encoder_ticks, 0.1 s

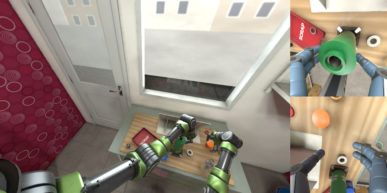R joints 35 10 94 26 -73 139, 514 -471 164, 0 0 -100, -100 -9 0, 62, tips 0 -40 145, 12 39 147, -12 39 147. L joints -46 43 49 22 -80 120, 515 -238 202, 5 26 -96, -24 -93 -26, 71, tips 0 44 145, 12 -44 147, -12 -44 146. Torso joints 788. Base. Camera 119 2 982, 75 6 -66, 8 -100 0
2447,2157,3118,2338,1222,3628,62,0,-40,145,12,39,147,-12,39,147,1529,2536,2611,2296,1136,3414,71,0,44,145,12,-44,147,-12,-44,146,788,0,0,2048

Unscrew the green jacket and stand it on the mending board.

2446,2156,3119,2338,1222,3628,63,0,-40,145,12,40,147,-12,40,147,1523,2525,2637,2160,1243,3823,56,0,11,138,12,-18,143,-12,-15,141,788,0,0,2048
